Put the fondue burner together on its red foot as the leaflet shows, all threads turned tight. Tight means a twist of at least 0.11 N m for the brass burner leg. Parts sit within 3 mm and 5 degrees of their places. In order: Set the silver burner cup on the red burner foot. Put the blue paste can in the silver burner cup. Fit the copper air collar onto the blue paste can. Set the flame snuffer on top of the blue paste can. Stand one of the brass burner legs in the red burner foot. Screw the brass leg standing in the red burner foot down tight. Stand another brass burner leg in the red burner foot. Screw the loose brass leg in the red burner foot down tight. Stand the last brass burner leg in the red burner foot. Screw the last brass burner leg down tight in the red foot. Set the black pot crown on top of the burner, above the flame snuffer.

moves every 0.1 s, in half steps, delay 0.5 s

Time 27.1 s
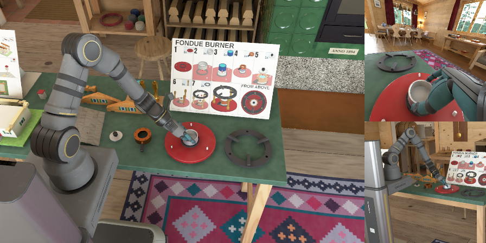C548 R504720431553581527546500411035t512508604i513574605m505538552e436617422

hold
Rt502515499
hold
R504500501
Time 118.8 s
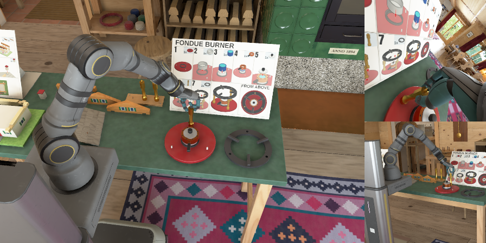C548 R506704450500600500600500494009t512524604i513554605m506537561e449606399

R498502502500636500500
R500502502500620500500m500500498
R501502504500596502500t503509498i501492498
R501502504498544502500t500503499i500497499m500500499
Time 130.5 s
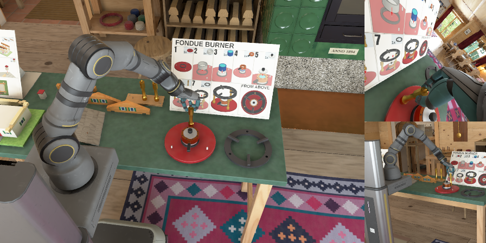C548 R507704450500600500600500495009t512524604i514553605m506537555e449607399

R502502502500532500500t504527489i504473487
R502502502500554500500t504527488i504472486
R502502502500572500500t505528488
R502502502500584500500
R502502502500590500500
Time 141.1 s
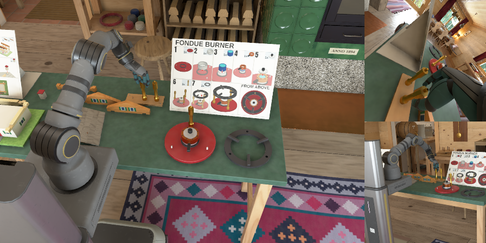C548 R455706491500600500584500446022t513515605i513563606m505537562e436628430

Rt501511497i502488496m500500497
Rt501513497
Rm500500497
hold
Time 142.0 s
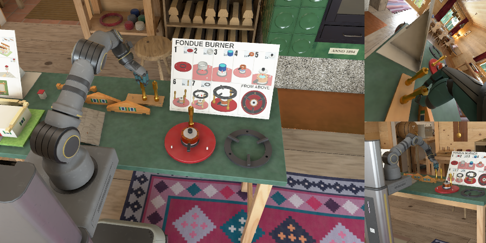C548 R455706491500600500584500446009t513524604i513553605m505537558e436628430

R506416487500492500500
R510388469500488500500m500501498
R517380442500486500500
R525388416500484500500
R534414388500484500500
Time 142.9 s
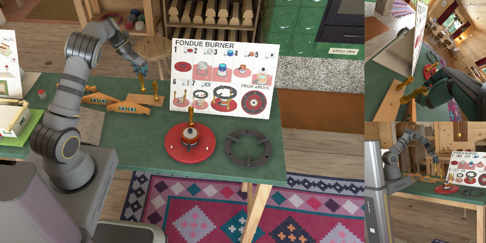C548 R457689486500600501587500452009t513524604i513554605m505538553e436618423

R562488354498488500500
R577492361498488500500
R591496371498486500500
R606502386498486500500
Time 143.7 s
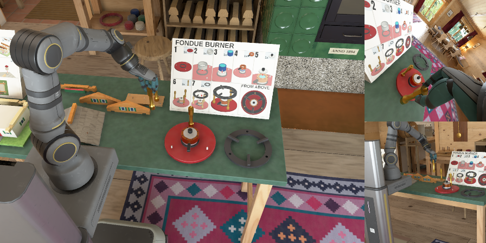C548 R472676445500600501594500466009t513524604i513554605m505538553e425594388

R646538454500486498500
R639554459500486498500
R624570466500486498500
R597582473500486498500
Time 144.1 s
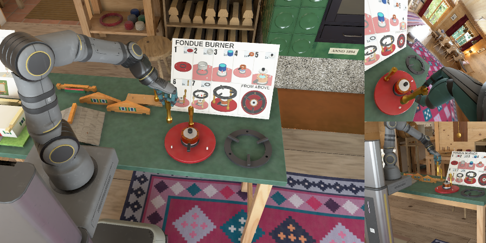C548 R489677430500600500596501473009t513524604i513554605m505538553e422593382

R568586483500486500500
R539576492
R520558498502492500500
R511538502
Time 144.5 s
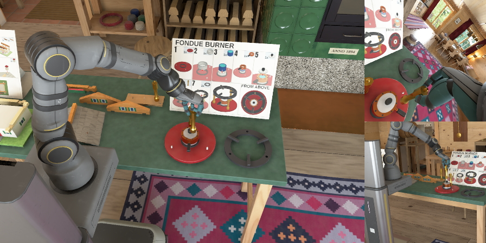C548 R511683422500600500598500480009t513524604i513554605m505538553e432595385

hold
hold
hold
hold
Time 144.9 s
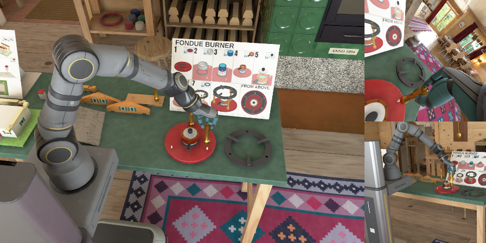C548 R521695419499600500599501487009t513524604i513554605m505538553e444600388

hold
hold
hold
hold
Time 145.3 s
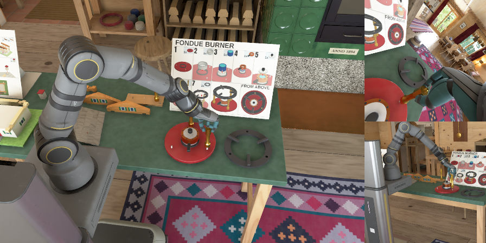C548 R521698419500600501599500488009t513524604i513554605m505538553e447602389

hold
hold
hold
hold
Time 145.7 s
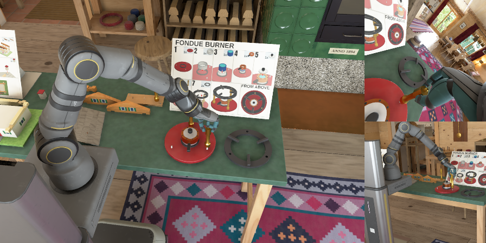C548 R521699419500600501599500488009t513524604i513554605m505538553e447602390

hold
Rt502512496
R505500503
hold
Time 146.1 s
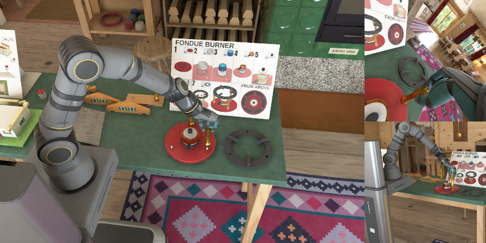C548 R521699419500600501599500488009t513524604i513554605m505538553e447602390

hold
R504500501
hold
hold
R504502501
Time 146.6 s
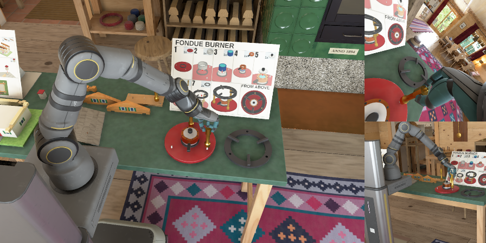C548 R521698419500600501599500488009t513524604i513554605m505538553e447602390

R504506501
R504510501498500500500
R504512501
R504514499
R504514499
R504514499
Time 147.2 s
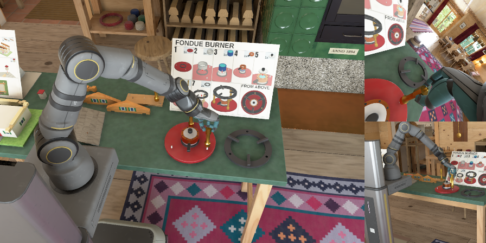C548 R522698419500600501599500488009t514525604i513554605m505538553e447602390

R504514501
R505514503
R503514504
R503514504
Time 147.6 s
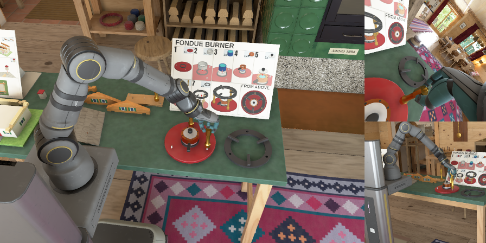C548 R522700419500600500599500488009t514525604i513554605m505538553e448602390

hold
R502506502
hold
hold
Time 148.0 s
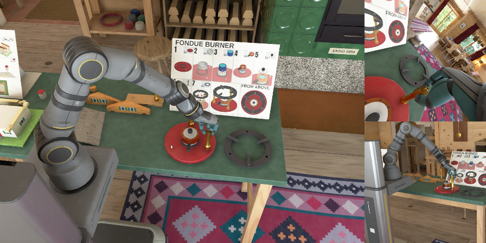C548 R522702419500600500599500488009t514525604i513554605m505538553e448603391

R505502503
hold
R505502503500504500500
R505502503500524500500
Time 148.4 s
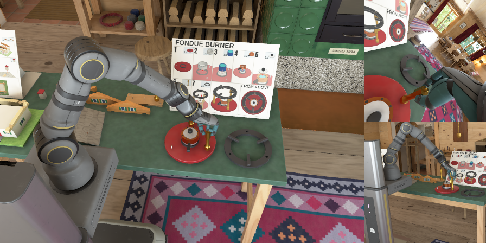C548 R521703419500600500599500488009t513524604i513553605m505538553e449604392

R505502503500552500500
R505502503500590500500
R505502503500622500500
R505502503500644500500
R503502504498654500500
R503504506498656502500t505514497i501492498
R501504506498658502500e562588537
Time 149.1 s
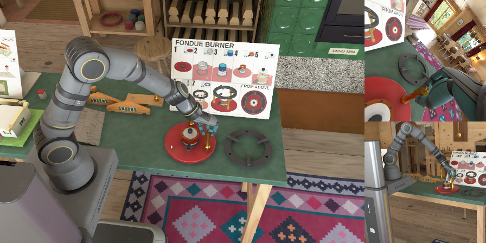C548 R521703419500600500598500479009t513524604i513553605m505538553e449604393

R502504508500658502500e575598508
R503504507500654500500e581604485
R507504505500638502500i501488496e570598472
R509504502500610502500t504507498i501491497
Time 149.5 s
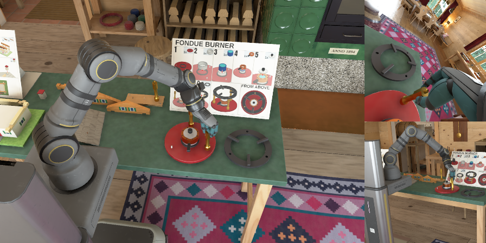C548 R522703419500600501563500423010t511523604i514552605m505538553e455611400

R507504503500550502500t500502499i500496499
R506504501498490502500t499499500i501500500
R504504501500428502500t499498500i501501500
R504504501500386500500t500498500i501501500
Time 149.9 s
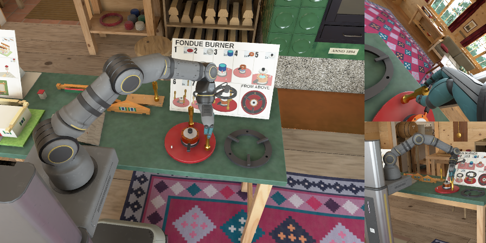C548 R521703420501600501487501401008t511526604i513555606m505538553e467627404

R502502502500360500500t499497500i500502500
R502502502498348500500t500497500e437378457
R502502502498344500500t500499500m500499503
R501502504498342500500t501499500m500500505
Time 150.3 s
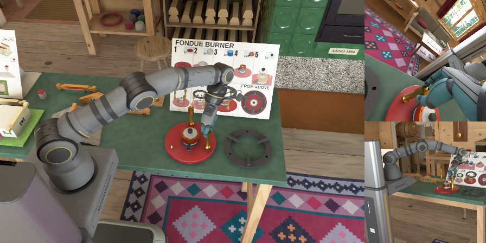C548 R521704420500600500450500414010t512525604i513556606m505538553e473637401

R499502504500342500500i500499499m500500505
R498504502500346500500t501500500i500495499m500499507
R496504501500364502500t501502500i500496499m500499505
R496506501498394502500t500506499i500493499m500500502
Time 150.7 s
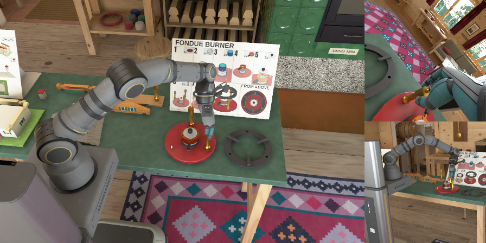C548 R522704420500600500511500401014t511522604i513558606m505538553e467623398

R498504500500452502500t500511498i501491498m500500498
R502504500500514500500t500512497i501490497m500500497
R504504499500574500500i502489497m500500497
R504504499500616500500m500500497
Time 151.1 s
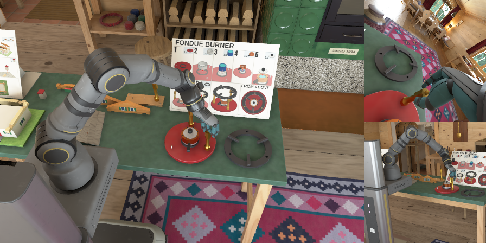C548 R522703420501600500581499441014t513521604i513557605m505537559e458610389

R504504499500642500500t500511497
R502504502500652500500t501512497m500500497
R500504502500656502500t502513497i500492497
R500504502498656502500
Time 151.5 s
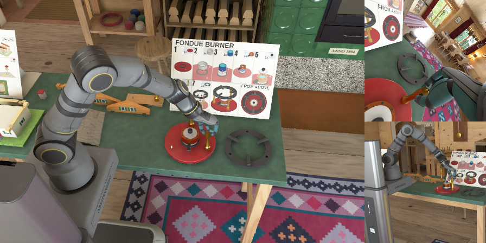C548 R521703420500600500597500477009t514524604i513554605m505536560e454605385

R501504504498656502500t504512497m500500498
R501504506498654502500
R503504506500636502500
R503504507500606500500t502508498i501492498m500501499
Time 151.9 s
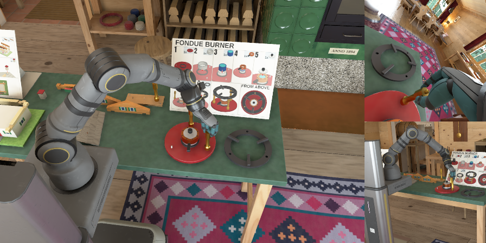C548 R522703420500600500563500422009t511523604i514552605m505537556e461613393

R505504505500548500500t500502499i501497499m500501500e512520498
R503504506500488500500t499499500i500499500m500500501
R503504504500428502500t499498500i500500499
R503502504500386502500t499498500i500501500
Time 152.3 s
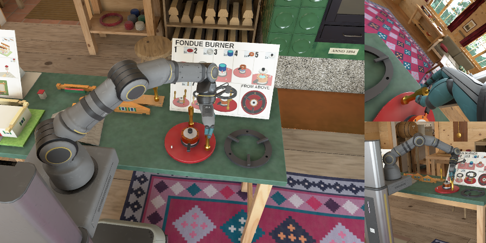C548 R522703419500600500485500401008t512524604i513553605m505537554e469629400

R505502503500360500500
R504502501500348500500t499499500i500499500
R502502502500344500500
R502502502498344500500
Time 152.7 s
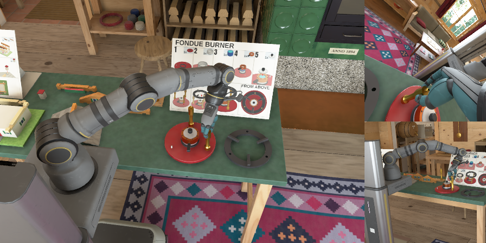C548 R522704420500600500449500414010t514524604i513555605m505537554e473638401

R500502502498344500500
R498502502498348500500
R498502502500366500500
R498504502500390500500t500500501m500500508
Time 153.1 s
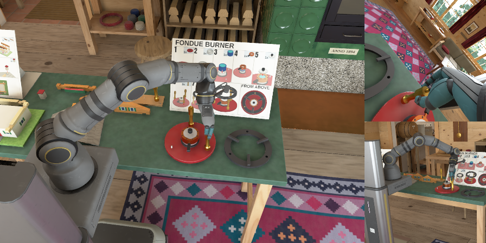C548 R522704420500600501509501400012t513522604i513556605m505537554e468624398

R498504502500424502500i500497500
R500504502500452502500
R502502502i500497501
Rt500506499i500498500
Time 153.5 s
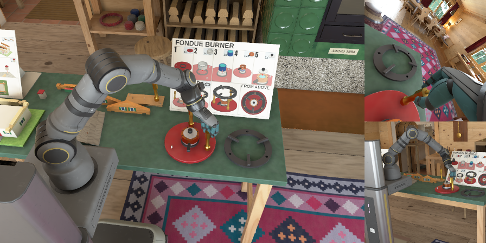C548 R522704420500600500579500439013t513521604i513556605m505537554e459610389

Rt501510497i501494498m500500498
Rt501513496i502490496m500500497
Rt501512496i502489496
Rt501512497m500500497
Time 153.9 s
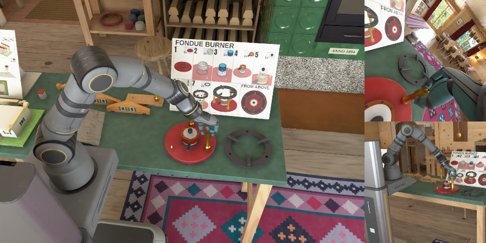C548 R521704420500600499599500484012t512521605i513555605m506537562e454605384

R504502501500504500500
R504502501500526500500m500500497e493496505
R504502501500552500500
R505502503500590500500
R504502501500620500500m500500498
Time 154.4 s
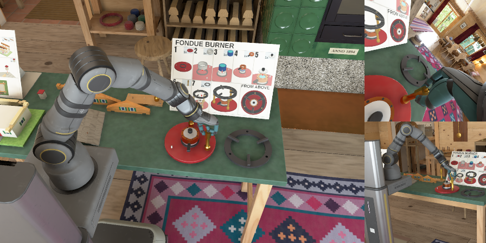C548 R521704420500600500599500488008t513524604i513554605m506537559e454605383

R504502501500642500500
R502502502498652500500
R502502502498656500500t504513496m500500498
R500502502498656500500
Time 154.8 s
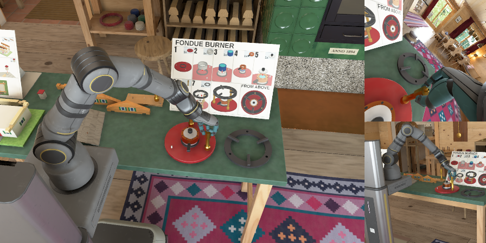C548 R521704420500600500597500474009t512524604i513553605m506537556e455606384

R503502504498656500500
R503502504498652502500
R505502505498636502500
R507502505500608502500t503509498i501492498m500501500
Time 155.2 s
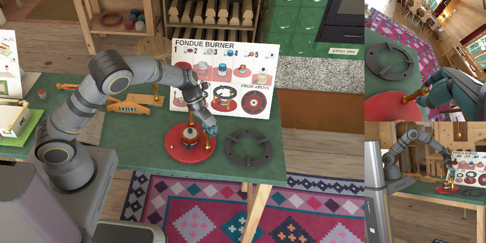C548 R522704420500600501555501417009t511524604i513553605m506537555e461613392

R505502505500550500500t500503499i500497499m500501500
R505502503500488500500t499499500i500499500m500499500
R504502501500428500500t499498500i500500499m500499500
R504502501500386500500t499498500i500501500
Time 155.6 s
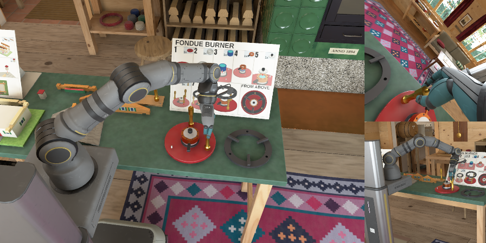C548 R522704420500600501478501403008t512525604i513554605m506537553e470628399

R504502501498360500500
R504502501498350500500t500499500
R502502502498344500500i500499500
R500502502498344500500
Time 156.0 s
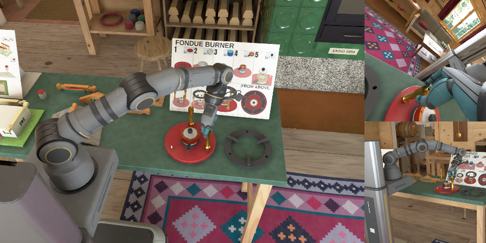C548 R522704420500600500454501411010t512524604i513556605m506537553e473637401

R498502502498344500500i500499500
R496502503498348502500t501500500i500499500m499500509
R496504501500364502500i500496500
R498504500500392502500
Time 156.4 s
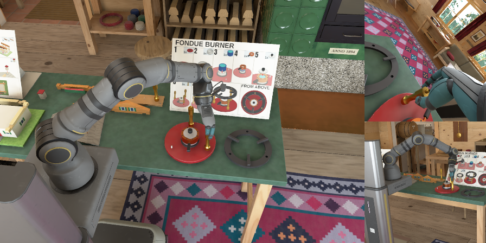C548 R522704420500600500522500402012t511522604i513557605m506537553e467623397

R498504500500452502500t500502500i500499500
R502504502500514500500t500507499i501497499e492494500
R502504502500574500500t501511497i502492497m500500497
R504504501500616500500t501512497i502490497
